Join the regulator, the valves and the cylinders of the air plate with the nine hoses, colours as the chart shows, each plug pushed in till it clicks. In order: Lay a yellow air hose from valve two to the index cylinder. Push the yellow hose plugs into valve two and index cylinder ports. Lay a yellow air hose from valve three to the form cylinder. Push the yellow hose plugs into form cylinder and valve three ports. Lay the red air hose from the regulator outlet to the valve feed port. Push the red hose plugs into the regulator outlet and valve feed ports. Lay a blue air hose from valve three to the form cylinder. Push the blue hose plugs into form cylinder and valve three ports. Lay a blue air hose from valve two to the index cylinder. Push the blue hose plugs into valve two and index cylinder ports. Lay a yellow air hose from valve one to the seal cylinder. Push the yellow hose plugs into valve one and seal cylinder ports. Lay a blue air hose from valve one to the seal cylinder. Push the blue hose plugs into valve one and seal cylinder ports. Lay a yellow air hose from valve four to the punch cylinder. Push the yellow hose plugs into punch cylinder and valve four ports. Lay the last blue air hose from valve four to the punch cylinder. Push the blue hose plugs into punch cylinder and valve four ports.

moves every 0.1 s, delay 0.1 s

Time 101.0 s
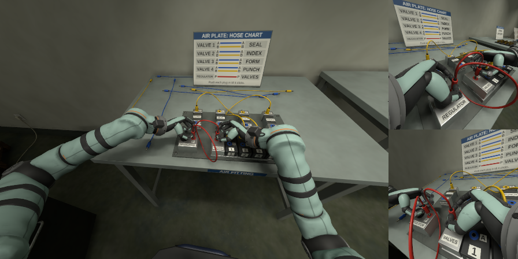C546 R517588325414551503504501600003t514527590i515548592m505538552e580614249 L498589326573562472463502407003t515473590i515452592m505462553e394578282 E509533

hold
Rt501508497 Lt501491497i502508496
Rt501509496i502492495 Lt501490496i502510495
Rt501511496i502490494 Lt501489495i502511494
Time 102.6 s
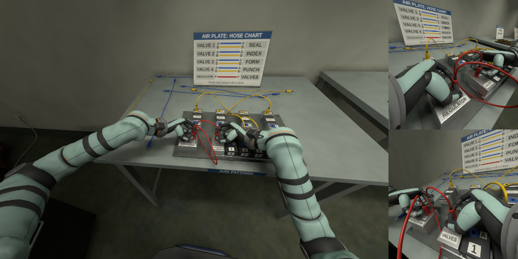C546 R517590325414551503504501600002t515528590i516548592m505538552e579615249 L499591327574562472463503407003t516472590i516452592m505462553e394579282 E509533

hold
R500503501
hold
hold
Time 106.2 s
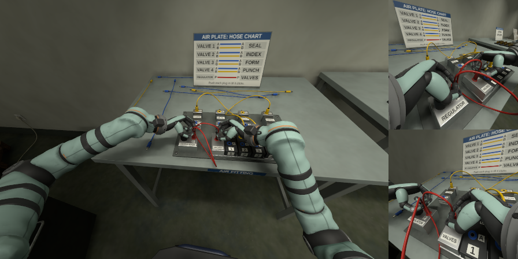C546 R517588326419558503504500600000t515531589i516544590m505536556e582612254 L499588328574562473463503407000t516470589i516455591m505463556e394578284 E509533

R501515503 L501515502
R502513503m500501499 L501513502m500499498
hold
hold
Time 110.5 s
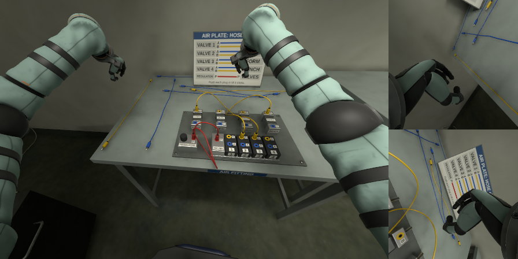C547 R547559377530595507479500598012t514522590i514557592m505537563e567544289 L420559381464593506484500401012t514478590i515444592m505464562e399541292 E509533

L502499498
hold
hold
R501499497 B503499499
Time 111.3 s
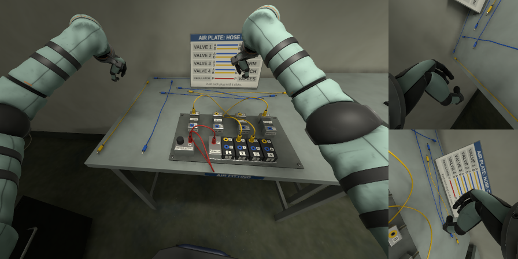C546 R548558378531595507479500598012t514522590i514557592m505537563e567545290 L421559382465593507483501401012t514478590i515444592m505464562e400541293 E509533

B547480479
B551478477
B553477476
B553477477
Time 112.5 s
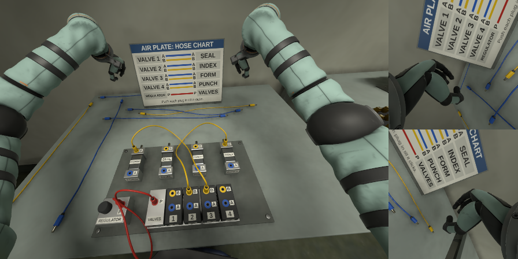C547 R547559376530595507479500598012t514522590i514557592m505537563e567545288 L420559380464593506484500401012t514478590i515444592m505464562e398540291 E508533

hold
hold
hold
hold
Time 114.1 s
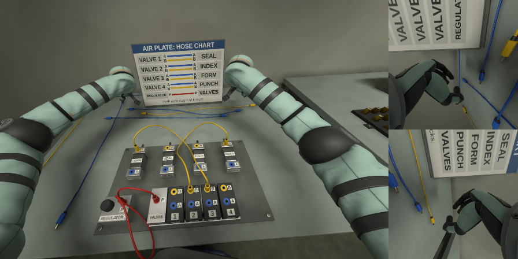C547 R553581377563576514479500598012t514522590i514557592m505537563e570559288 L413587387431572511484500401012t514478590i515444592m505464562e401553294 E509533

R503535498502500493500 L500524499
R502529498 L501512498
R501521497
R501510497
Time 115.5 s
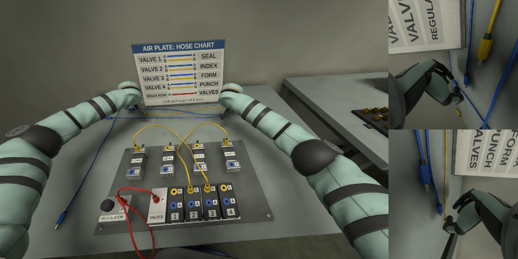C547 R554597378570570515479500598012t514522590i514557592m505537563e570568286 L413597387429569512484500401012t514478590i515444592m505464562e403559294 E509533

R501503499 L501502499500498500500
R502508500500500499500 L502507499500496500500
R502511500 L502510499500496500500
R501511500 L502511499
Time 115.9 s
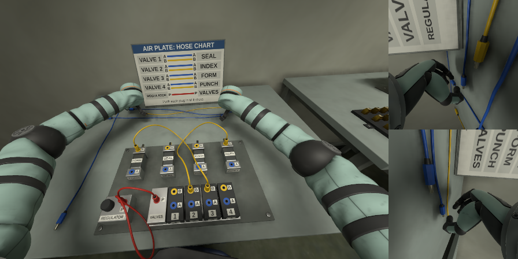C547 R555599378571569515479500598012t514522590i514557592m505537563e569569286 L413600387429570509487500401012t514478590i515444592m505464562e404560295 E509533

R501509499 L501509499501499500500e506503503
R501507498 L501507498
R500505497 L501504498500500500500
R500502498 L501502498
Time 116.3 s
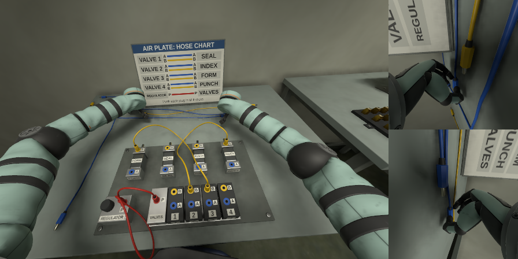C547 R555604378571569515479500598012t514522590i514557592m505537563e568571286 L413604387429570508489500401012t514478590i515444592m505464562e406562296 E509533

R501500498
hold
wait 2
Rt500505500i501495500 Lt500495500i500505500
hold
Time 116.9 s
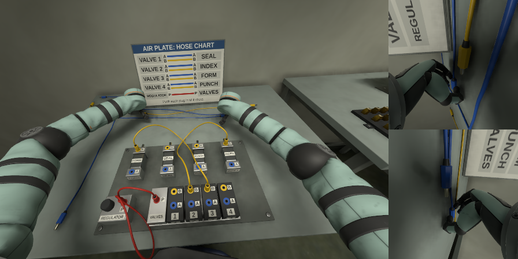C546 R555605378571569515479500598012t514523590i514557592m505537563e568571286 L413605387429570508489500401012t514478590i514444591m505464562e406562296 E509533

Ri500494500 Lt501496500i501505500
Ri500494500 Li501505500
Ri501494500 Lt501499500i501505500
Rt500497500i500499499 Lt500498500i500505500
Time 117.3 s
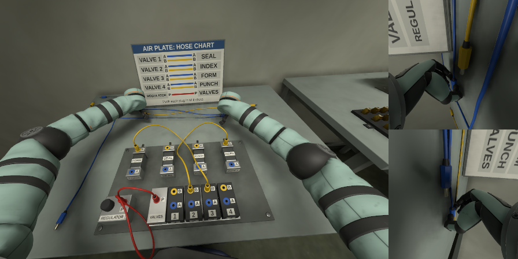C546 R555605379571569515479500598004t514527591i515550592m505537563e568571286 L413605387429570508489500401004t514473590i515449592m505464562e406562296 E509533

Rt501503498i501495497m500500499 Lt500502500i500501500
Rt501509495i502491494m500500497 Lt501497498i501504497m500500499
Rt501513493i502489493 Lt501491495i502509494m500500497
Rt501508497i502493496m500500497 Lt502487494i503511493
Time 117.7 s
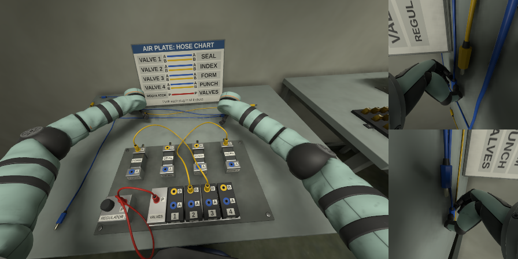C547 R555605379571569515479500598003t515527590i516548591m505537561e568571286 L413605387429570508489500401003t514473590i515451591m505464561e406562296 E509533

Rt501505498i500494497m500500497 Lm500500497
Rt502506498i499493496 Lt502487494i501512494m500500497
Rt501505497i499494496m500500497
Rt501503498i500496498 Lm500500497
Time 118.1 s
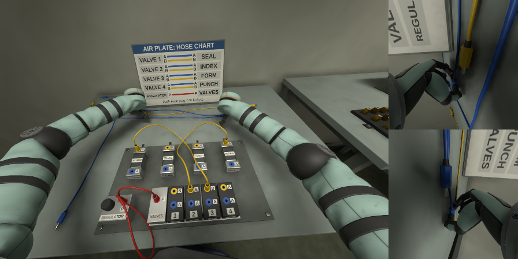C546 R555605379571569515479500598003t515527590i516548591m505537557e568571286 L413604387429570508489500401002t514472590i517451591m505464557e406562296 E509533

Rt500504498m500500498
Rm500500498
R501490499t501506498i501494498m500500498e500493502 L500491499m500499498
R500479499m500500498e502488503 L500479499
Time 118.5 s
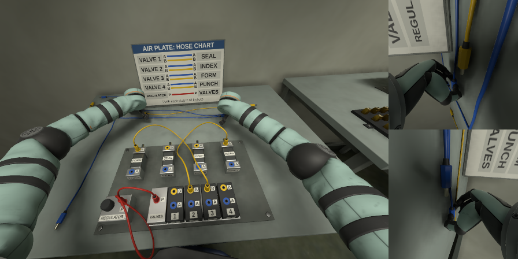C547 R555604378571569515479500598003t515527589i516548591m505537555e568571286 L413604387429570508489500401002t514472590i515451591m505463555e406562296 E509533

R499467495500499503500m500501498e506487502 L502466495500500498500t502489495i502510495m500499498
R500459490499500506500e510487501 L504458490499500494500t501494497i501506497
R500455485498500511500t500507498 L508454484497501489500i501505498
R499455481497501515500t500508497i501492496 L510456479496502485500i501506497
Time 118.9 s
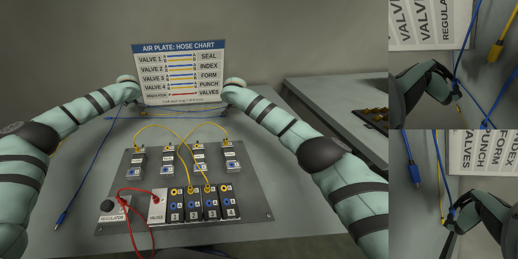C547 R554590376566574515478500598004t515527590i516548592m505538552e572566286 L414590385433574507488499401003t515473590i515451591m505462553e403556295 E509533

R499456479496501517500t500509496i501491495 L511455478496502483500t501492496i501507496
R498457479496500517500t501511495i502490494 L511456477495502483500t501490495i501509495
R498457479496500517500t501512494i502488493 L511456477495502483500t501489494i502510494
R499457478496501518500t502513493i502487492 L511456477496501483500t501488494i502511494
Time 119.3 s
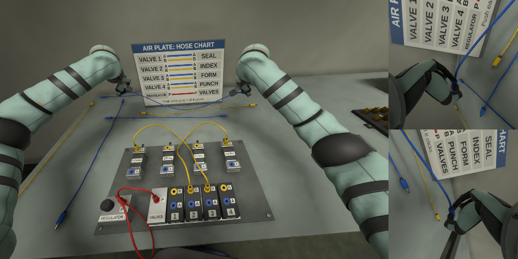C547 R552572368546588511478499598002t515528590i518548592m505538552e578562286 L419572375454588504484497401003t515473590i515451591m505462553e396547290 E509533

R499457478496501518500e507482500 L511457477495501482500t502487493i503512493
R498458479496501518500 L511457477495502482500i502512493
R499459480496501517500 L510458478496502483500t502486493i502513493
R499462481496500516500 L509462480496501484500
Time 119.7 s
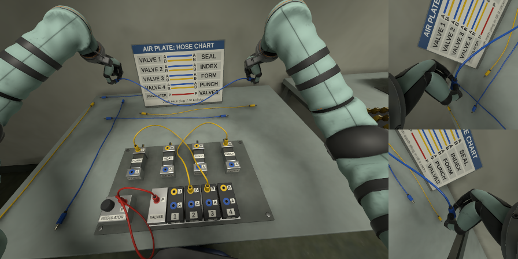C546 R551554359521598506480499598002t516528590i515548592m505538552e582555286 L424554366478598499480495402003t515472590i516452591m505462553e392539287 E509533

R499469484497500513500t501510495i502490494 L508468484496501487500
R500477488498500509500 L507476487497501490500t501489494i501511494
R501486493499500506500t501508497i502492496 L505486492498501494500t501493497i500507497
R501494496t500505498i501494497 L502493496t501494497i499506497
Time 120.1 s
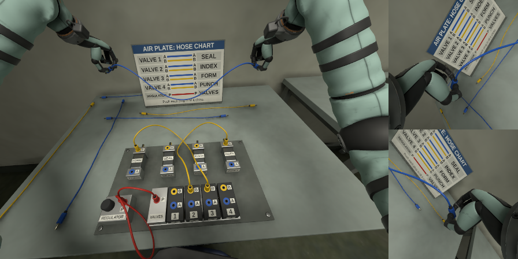C546 R550542353504600502480499598002t516528590i515548592m505538552e584549285 L428543360495600495478494403002t514472590i518452592m505462553e391534284 E509533

R500498498
hold
hold
hold
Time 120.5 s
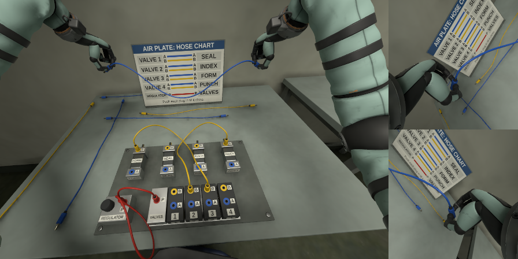C546 R550542353503600502480499598003t515527590i515548592m505538552e584548285 L428542359496600494477494403003t515473590i515452592m505462553e391533284 E509533

R501499498
hold
hold
R501499498
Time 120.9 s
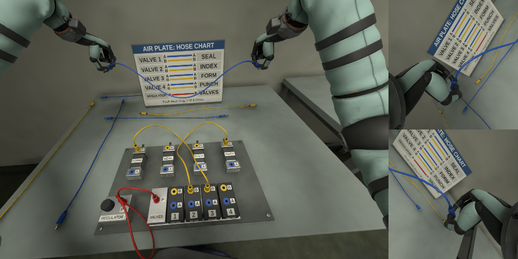C546 R550542353503600502480499598003t515527590i515548592m505538552e584548285 L428542359496600494477494403003t515473590i515452592m505462553e391533284 E509533

hold
hold
hold
hold
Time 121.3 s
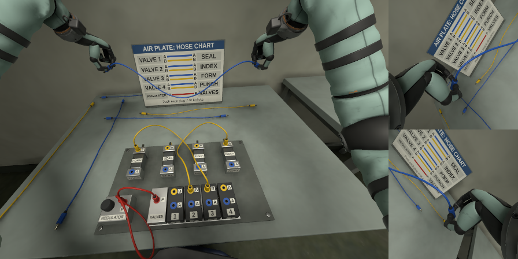C546 R550542353503600502480499598003t515527590i515548592m505538552e584548285 L428542359496600494477494403003t515473590i515452592m505462553e391533284 E509533

B499501500
B491505498
B479511494
B467517491
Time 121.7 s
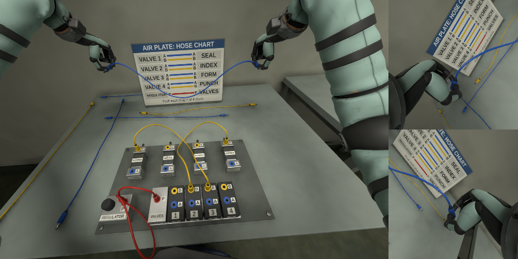C547 R549543353502600501480499598003t515527590i515548592m505538552e584548285 L428543359496600494477493403003t515473590i515452592m505462553e390533283 E508533

L496495492 B458523489
B451527487
B448528486
B449527486
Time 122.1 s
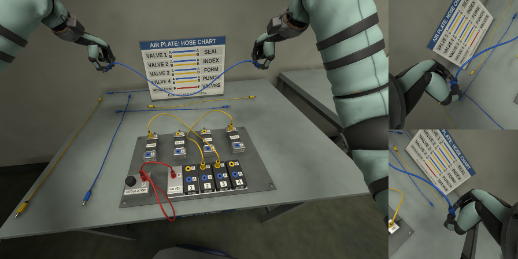C546 R549542353503600502480498598003t515527590i515548592m505538552e586548288 L428542359496600495477494403003t515473590i515452592m505462553e392533286 E509533

B454525488
B462520490
B472514493
B485508496
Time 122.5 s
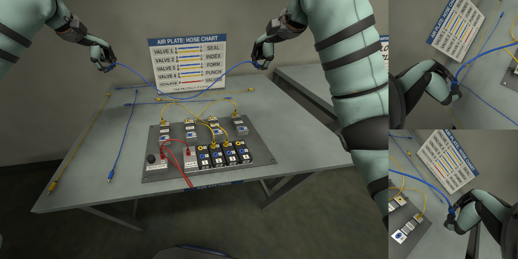C546 R550542354503600502480499598003t515527590i515548592m505538552e586549288 L429542360496600495477494403003t515473590i515452592m505462553e393534287 E509533

hold
hold
hold
R499497496500500500500
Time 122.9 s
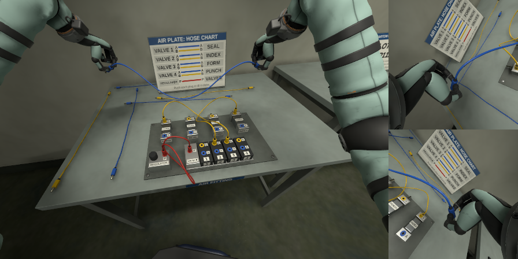C547 R550543354502600501480499598003t515527590i515548592m505538552e584548285 L429543360496600494477493403003t515473590i515452592m505462553e392533284 E509533

hold
R499496495
hold
hold
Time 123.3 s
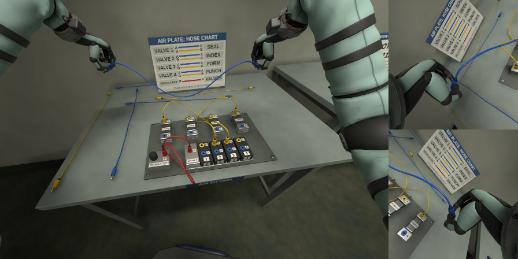C546 R550542353503600502480499598003t515527590i515548592m505538552e585548286 L428542359496600495477494403003t515473590i515452592m505462553e391533285 E509533

hold
R501498498
hold
hold
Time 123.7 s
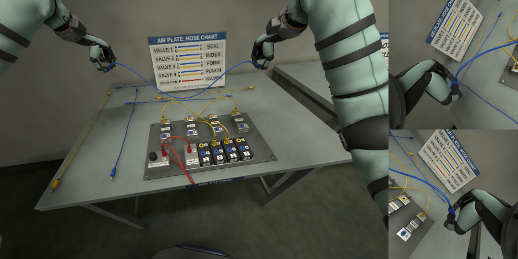C547 R549542353503600501480499598003t515527590i515548592m505538552e584548285 L428542359496600494477494403003t515473590i515452592m505462553e391533284 E509533

hold
hold
hold
hold
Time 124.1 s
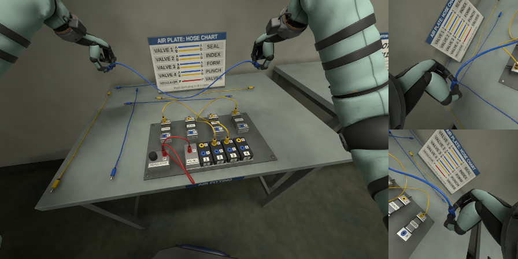C546 R549542353503600501480499598003t515527590i515548592m505538552e584548285 L428542359496600494477494403003t515473590i515452592m505462553e391533284 E509533

hold
hold
hold
hold
R498501492499500504500 L506500494499500496500
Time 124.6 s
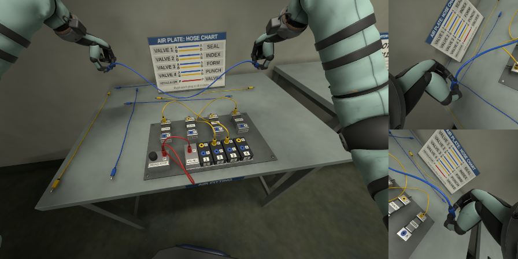C546 R549542353503600501480499598003t515527590i515548592m505538552e584548285 L428542359496600494477494403003t515473590i515452592m505462553e391533284 E509533

R495503486499500509500 L513502489498501491500
R493505481498500513500 L518504485498501487500
R492507477497499516500t499507497i501493496 L522506483497502485500
R490508474497499517500t500508497i502492495 L524508482497502483500t502492497i502508495
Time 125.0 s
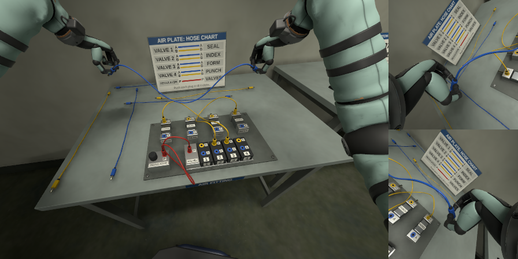C546 R547544348491600500480498598003t515527590i515548592m505538552e588552284 L433544356508599492476494403003t515473590i515452592m505462553e389535282 E509533

R489509474496499518500t500509496i502491494 L525509481496502482500t502491496i502509494
R489509474496499519500t501511495i502489493e509529490 L525508481496502481500t502489495i502510493
R489509474496500519500t501512494i502488492e507532489 L525508481496502481500t501488495i502511493
R489509474496500519500t502513494i502487492e506532488 L525509480496502482500t501487494i502512492
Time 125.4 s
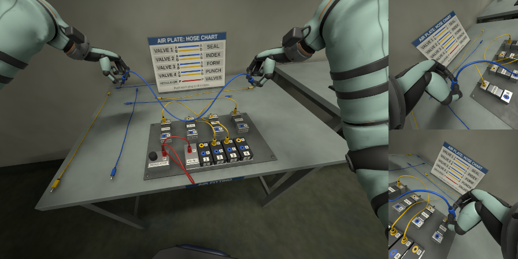C546 R541548337465594495479497598003t514527590i516548592m505538552e594563279 L444548348533594487472496404003t515473590i516452592m505462553e384539278 E509533

R489510473496499519500e504533487 L525509481496501482500t502486493
R489510474496499518500e501535486 L526509481496501481500i503513491
R489510474496499518500e498536485 L526509481496502481500
R488510474497499519500e495538483 L525509481497502482500
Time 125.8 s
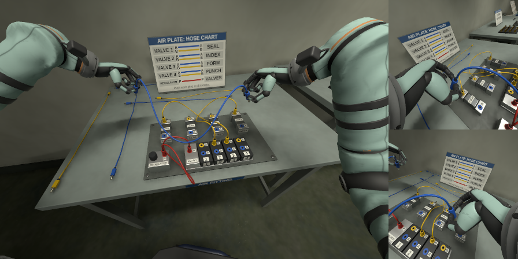C546 R535553326441580490480497598002t514528590i515547592m505538552e596577274 L456552340556580481469499405002t515472590i516452592m505462553e380544273 E509533

R488512475497499518500e491540480 L524512481497502482500t501488495i502511493
R489521477496499516500e486544475 L523521483497502484500t501487494i503512492
R491531480497499514500e482548469 L520530486497502486500t501488495i502511493
R495539487498499509500t502511495i503489493e481544468 L512538491498501491500t501493497i500508495
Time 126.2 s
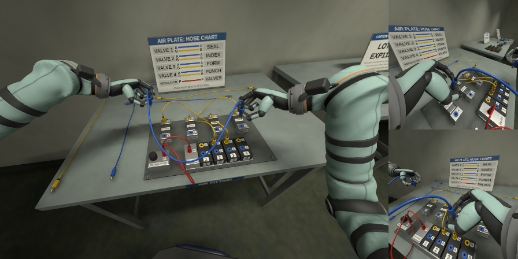C546 R529559316422562487480496598002t514528590i515547592m505538552e593595265 L467559332574562476467503406002t515472590i517452592m505462553e377552270 E509533

R498542495t501507497i501493495e482535471 L505542495t501494498i501506497
R500538498t501506497i501494496e484526476 L501538498i501507496
R501531499500500500500t501508497i502492495 L501531498t501492496i502508495
R501525499t501509496i502491494 L501525499500500500500t501490495i502510494
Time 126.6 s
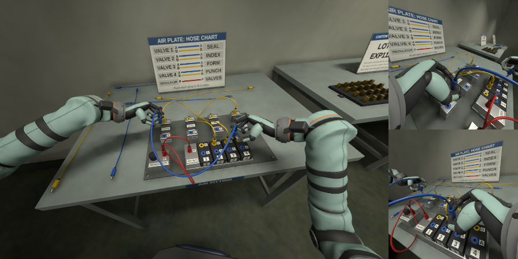C546 R527577313418555485479496598003t515528590i515548592m505538552e585611251 L471576330579555474466504406003t515472591i515452592m505462553e377564267 E509533

R501520499t501510496i502489494 L500520499t501491496i502509495
R501511499t501512495i502488493 L500511499t501494498i501506497
R500503499t501508497i501492495
Rt501505498i499494496 Li501507496
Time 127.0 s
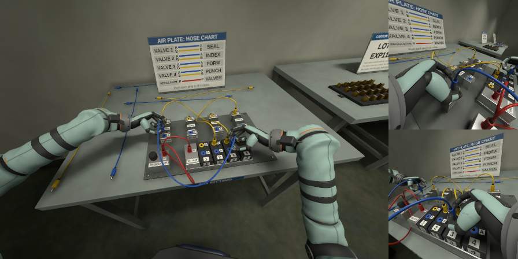C546 R528586313418555485479495598002t514528590i517547592m505538552e582616246 L471585330579555474466504406003t515472590i516452592m505462553e378569266 E509533

Rt502505498
hold
Ri501494497
hold
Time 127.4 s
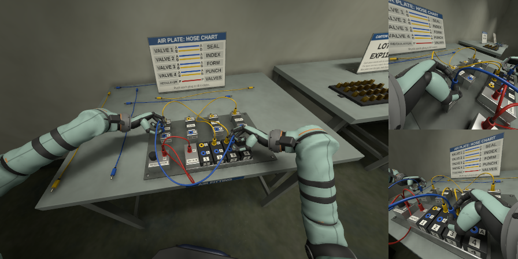C546 R527586313418555485479496598003t515527590i515548592m505538552e582616246 L471585330579555474466504406003t515473591i516452592m505462553e378569266 E509533

hold
hold
hold
hold
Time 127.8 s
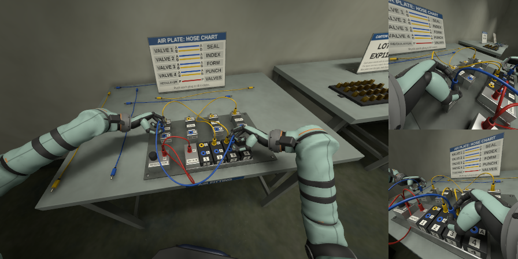C546 R527586313418555485479496598003t515527590i515548592m505538552e582616246 L471585330579555474466504406003t515473591i516452592m505462553e378569266 E509533

R500498500
hold
R501498499
hold
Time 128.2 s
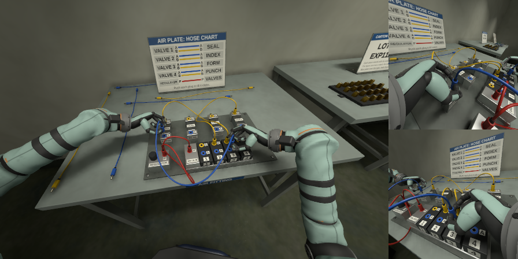C546 R527586313418555485479496598003t515527590i515548592m505538552e582615246 L471585330579555474466504406003t515473591i516452592m505462553e378569266 E509533

hold
R499501499499500502500 L500501498499500500500
R499504499499500503500 L499504499498500499500
R500504499499500502500 L500505499
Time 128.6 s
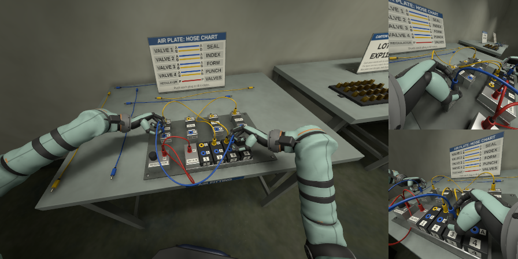C546 R527586313417553485479496598003t515527590i515548592m505538552e582616246 L470586330579555473466503406003t515473591i516452592m505462553e378569266 E509533

R500504499 L501504499
R500504499 L501504499
R501504498t500506498i501493497e493503497 L500504499
R500504498e493503497 L500504499
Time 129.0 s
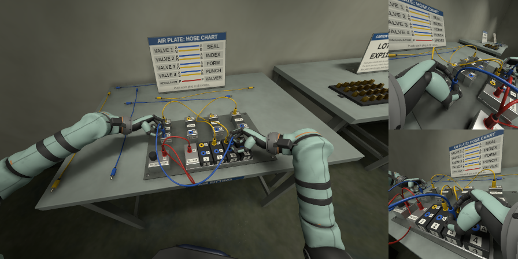C546 R527589313416552484480497598003t515527590i515548592m505538552e580617244 L470588330579554473466502406003t515473591i516452592m505462553e378572266 E509533

R500504499 L500503499
Rt501508496i502492495 L501502499
Rt501510496i502491495 L501502499t501492496
Rt501511495i502489493 Lt501491496i501509495
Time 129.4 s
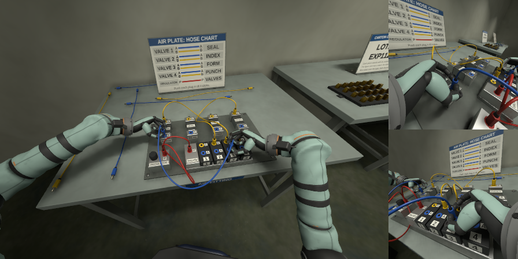C546 R527590313416552485480496598003t514527590i516547592m505538552e579618243 L471590331580554473466503406003t516473591i516452591m505462553e378573266 E509533

Rt501512495i501488493 Lt500489495i501510494
Rt501514494i501487492 Lt500488495i502511494
Rt501514493 Lt501487494i503513492
hold
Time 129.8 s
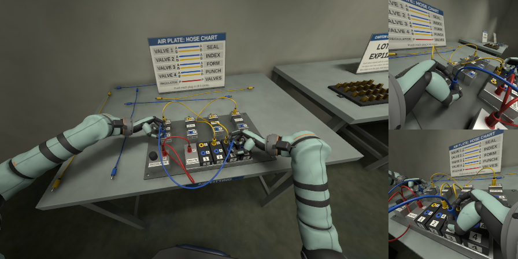C546 R527590313416552484480496598003t515527590i517547592m505538552e579618243 L471590330579554473466503406002t516472590i515452592m505462553e378573266 E509533

Ri501487491
hold
R500502500 L500502499
R500505501 L500505500
